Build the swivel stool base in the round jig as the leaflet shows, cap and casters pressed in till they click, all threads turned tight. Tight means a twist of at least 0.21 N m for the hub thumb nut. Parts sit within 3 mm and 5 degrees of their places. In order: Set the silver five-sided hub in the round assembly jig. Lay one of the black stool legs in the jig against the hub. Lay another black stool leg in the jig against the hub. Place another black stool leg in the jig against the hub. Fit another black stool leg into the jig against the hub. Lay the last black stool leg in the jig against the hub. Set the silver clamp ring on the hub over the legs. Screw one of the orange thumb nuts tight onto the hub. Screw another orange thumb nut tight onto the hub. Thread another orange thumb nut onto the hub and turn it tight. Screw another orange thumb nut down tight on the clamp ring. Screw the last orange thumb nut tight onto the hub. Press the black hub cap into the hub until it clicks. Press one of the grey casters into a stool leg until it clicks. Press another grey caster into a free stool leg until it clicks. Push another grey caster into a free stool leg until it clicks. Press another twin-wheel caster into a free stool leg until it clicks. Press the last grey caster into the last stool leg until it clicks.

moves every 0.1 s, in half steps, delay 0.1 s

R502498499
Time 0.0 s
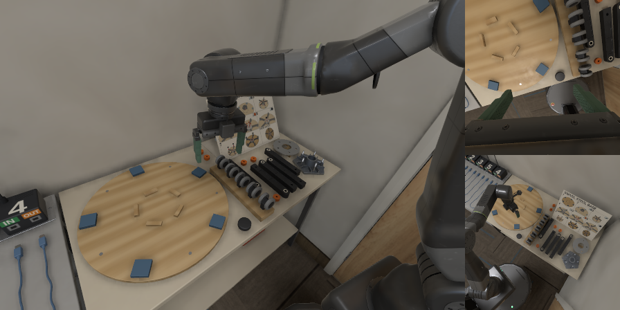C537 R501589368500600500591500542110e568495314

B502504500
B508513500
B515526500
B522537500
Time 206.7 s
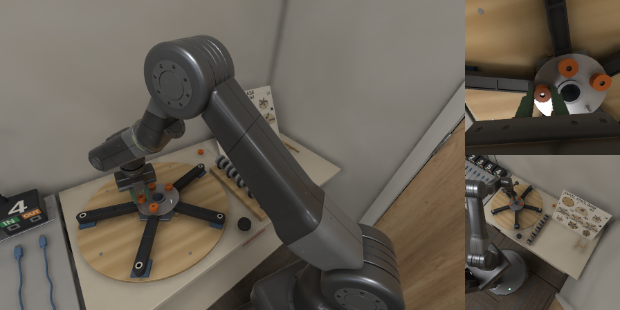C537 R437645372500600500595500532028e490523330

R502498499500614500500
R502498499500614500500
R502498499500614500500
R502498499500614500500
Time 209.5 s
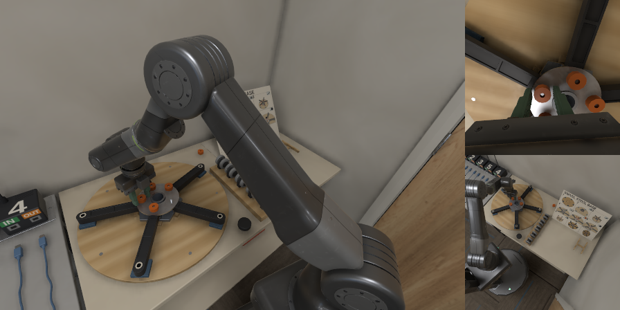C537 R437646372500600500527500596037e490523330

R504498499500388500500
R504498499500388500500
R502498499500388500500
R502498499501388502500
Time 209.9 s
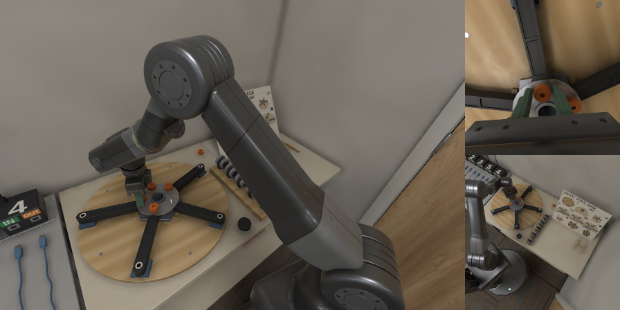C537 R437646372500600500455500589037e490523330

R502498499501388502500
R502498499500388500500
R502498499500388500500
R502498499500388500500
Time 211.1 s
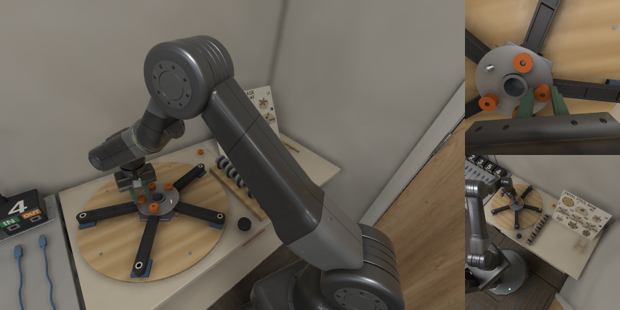C537 R437646372500600500416500446028e490523330

R502498499500598500500
R502498499500616500500
R502498499500616500500
R502498499500616500500
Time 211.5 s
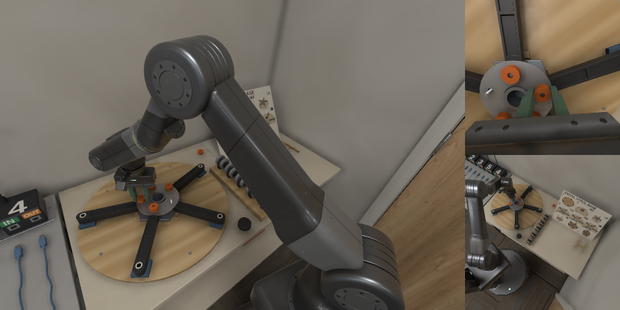C537 R437646372500600500403500523028e490523330

R502498499500616500500
R502498499500616500500
R502498499500616500500
R502498499500616500500
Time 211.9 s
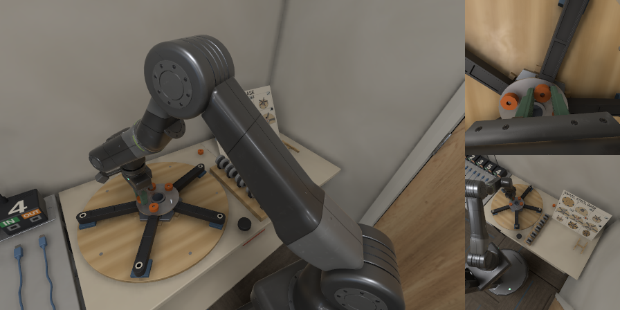C537 R437646372500600500455500589028e490523330

R502498499500616500500
R502498499500616500500
R502498499500616500500
R502498499500616500500
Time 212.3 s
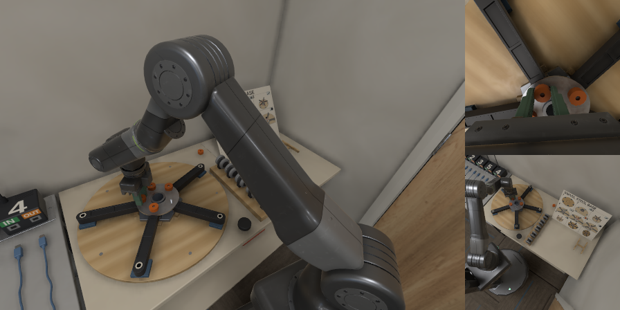C537 R437646372500600500529500596028e490523330

R502498499498616501500
R502498499498616501500
R502498499500612500500
R502498499500584500500
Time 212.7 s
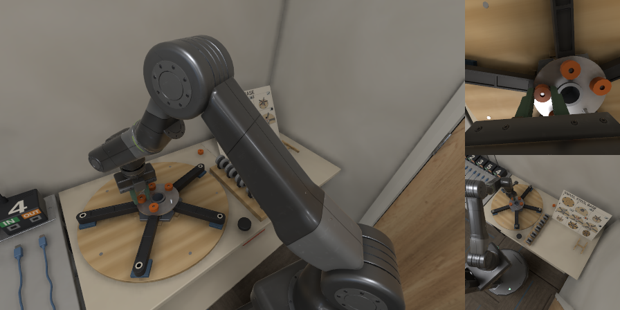C537 R437646372500600500592500539028e490523330

R502498499500556500500
R502498499500542500500
R502498499500540500500
R502498499500540500500
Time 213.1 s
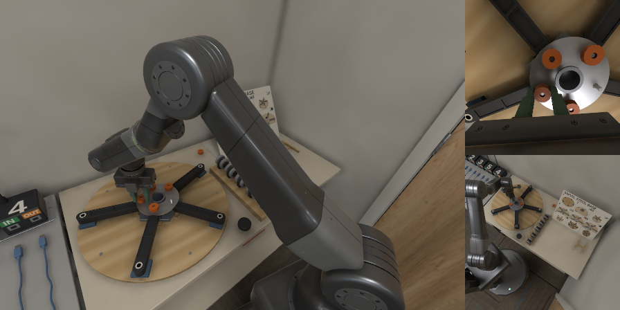C537 R437646372500600500600500497028e489523330

R502498499500540500500
R503498501500540500500
R503498501500538500500
R502498499500530500500
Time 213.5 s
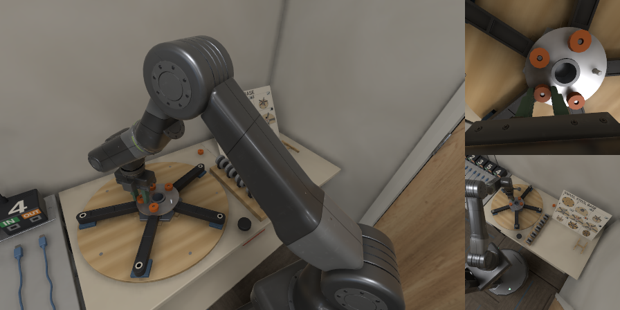C537 R437646372500600500595500468028e489524330

R502498499500520500500
R502498499501516502500
R502498499501516502500
R502498499500518500500
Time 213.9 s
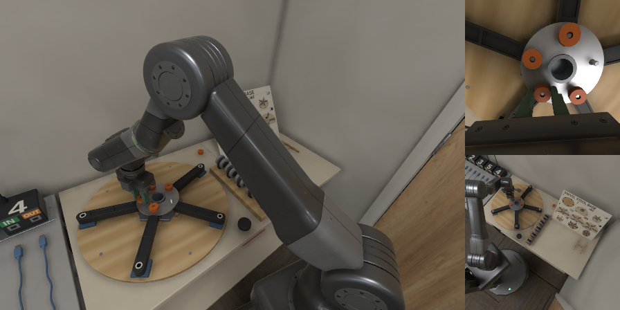C537 R437646372500600500590500456028e489523330

R502498499500498500500
hold
hold
hold
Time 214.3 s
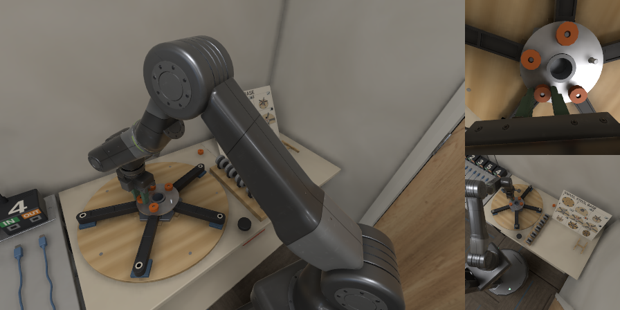C537 R437646372500600500589500455028e489524330

hold
R502498499500498500510
R502498499500498500509
hold
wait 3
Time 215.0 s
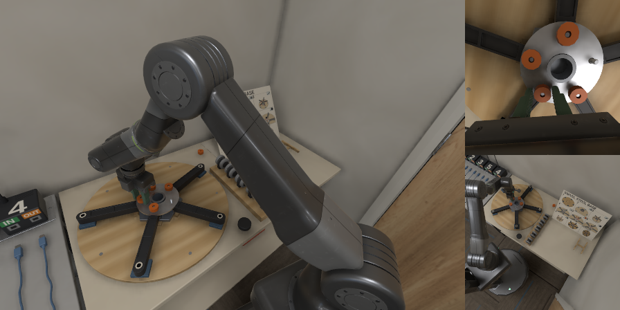C537 R437646372500600500590500456037e489524330

R504496499
R504484499
R503470501
R505466509
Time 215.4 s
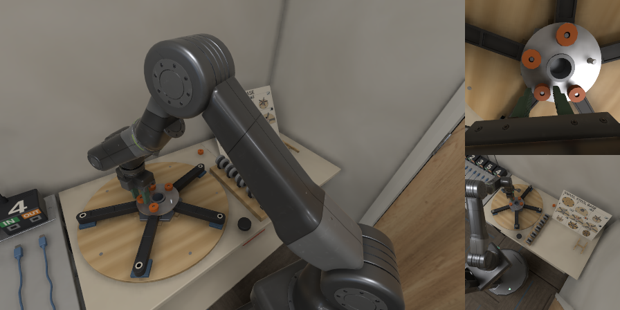C537 R437642372500600500590500456037e491522329

R512470523502502499500
R525476549504504499500
R535480573504504499505
R546484592504504499500
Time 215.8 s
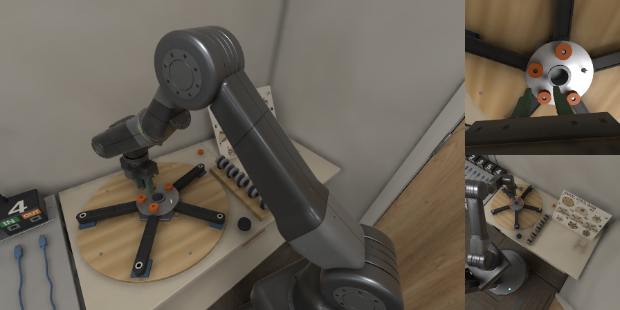C537 R441637382501600502589500454037e494520334

R549488604506504498500
R551494609506504498500
R551498609505504496500
R551498609507506496500
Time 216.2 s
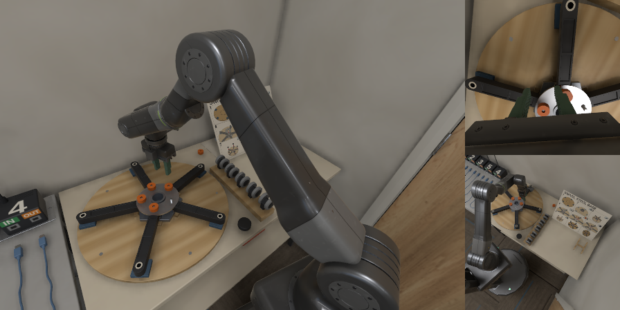C537 R453636409504600506587500451042e499524346

R551500609508506497500
R551504609506504498500
R551508609506504498500
R551510609507506496500
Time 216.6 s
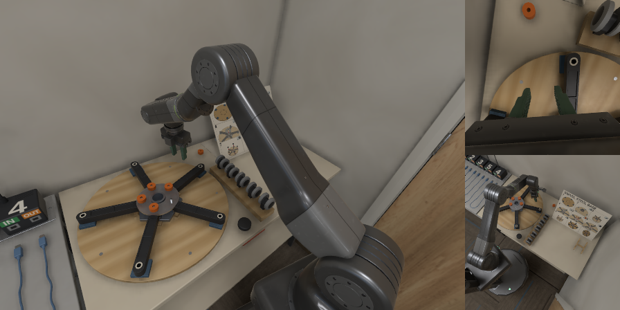C537 R462637430505599509585500448042e503531358

R551514608507506496500
R550520606506504498500
R549526602506504498500
R540534582506504498500
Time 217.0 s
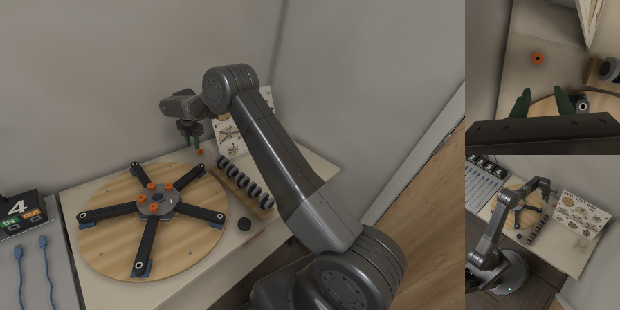C537 R473642454508599512583500445042e506545372

R528538558506504498500
R515536533
R508530512
R503516501502500499500
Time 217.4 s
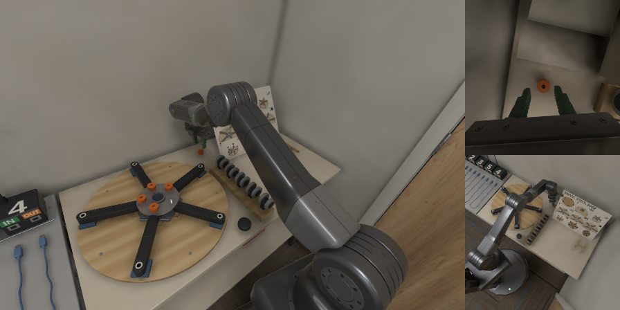C537 R477650462509599514582500443042e507555377

R501504497
hold
hold
R499498498
hold
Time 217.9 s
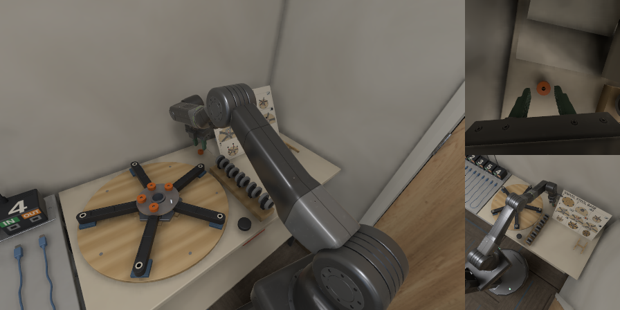C537 R477651462510598515582500443042e507555377

R501508497
R503524497
R505534496500502500500
R504534499
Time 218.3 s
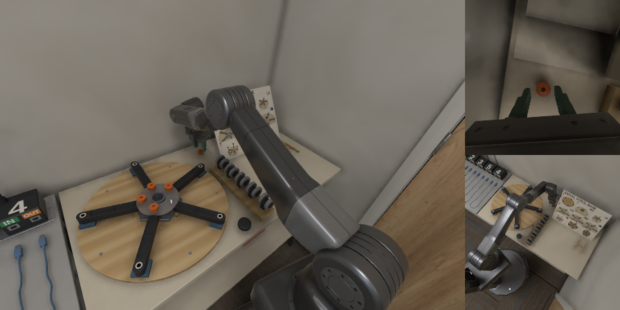C537 R477655462510598515582500443042e506557378

R502526499500500500473
hold
R501500497
hold
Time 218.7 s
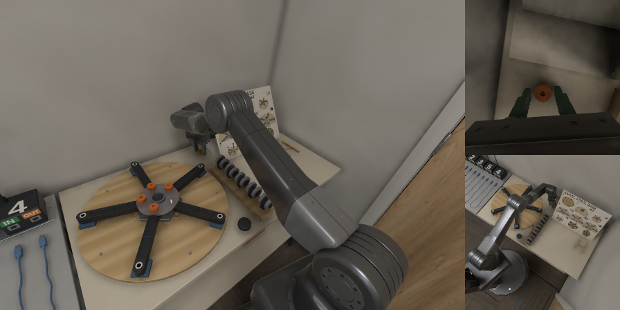C537 R477659462510598515582500443028e506560378

hold
hold
R501490497
R501474497
R498456488
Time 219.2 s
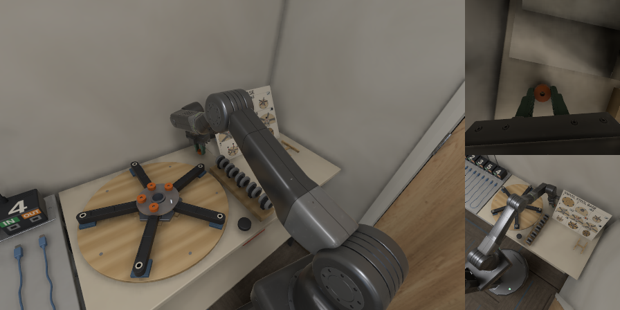C537 R477656462510598515582500443027e506558378

R496442468
R491438440
R486440414
R482450394
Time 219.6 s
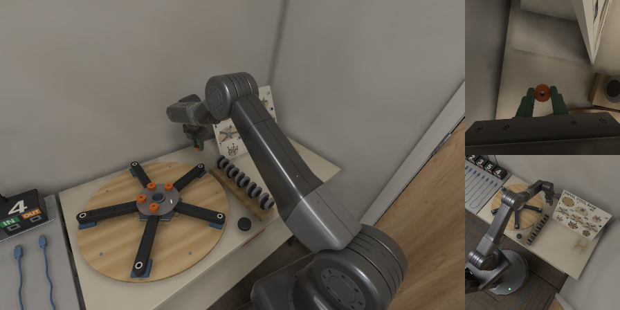C537 R474643447510598515582501443027e506541369

R481462386
R484474400497480499500
R486482427497442499500
R489488447500414500500
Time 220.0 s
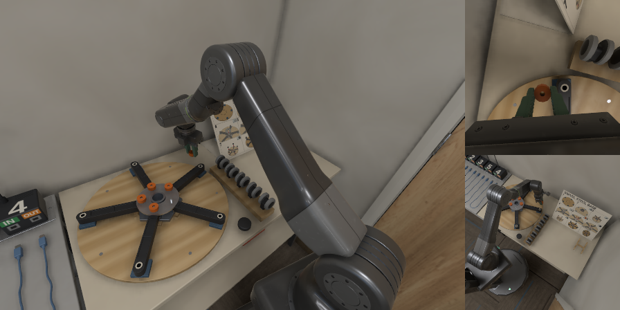C537 R471638429507598516592500461027e506526356

R489492455500402500500
R489492455500400500500
R489492455498400501500
R489494455498400501500
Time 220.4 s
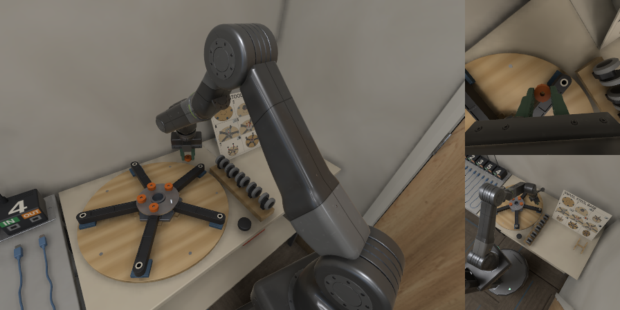C537 R468637419494598517594500533027e509518350

R489494455500398500500
R491494453500398500500
R492494450500400500500
R492494452500400500500
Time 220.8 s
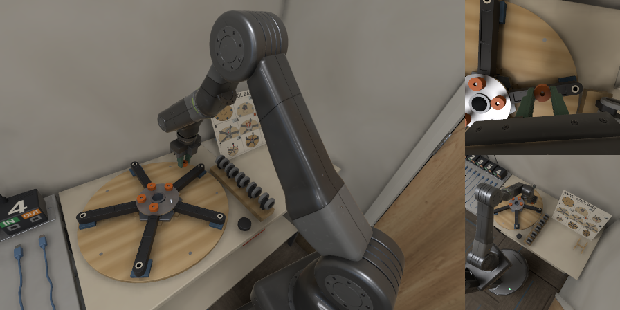C537 R465636408483598507537500593027e511514347

R492496450500398500500
R494498449500398500500
R494496451500398500500
R494496451500398500500
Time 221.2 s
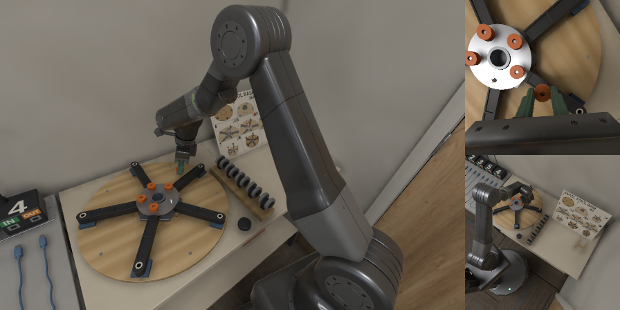C537 R464636399483598495471500596027e511513345

R496498451500400500500
R499498452500400500500
R497498453500398500500
R497498454500398500500
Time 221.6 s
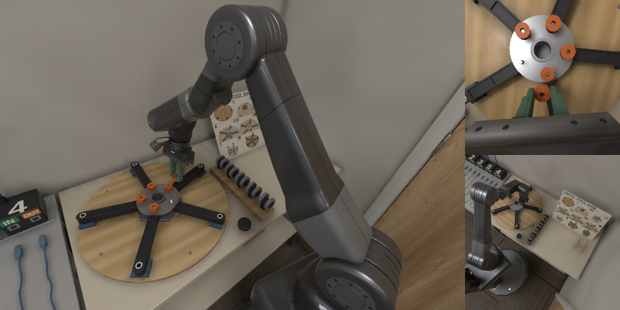C537 R463635388491598485413500549027e508513343

R497500454500400500500
R499500454500400500500
R500502456500400500500
R499504460500406500500
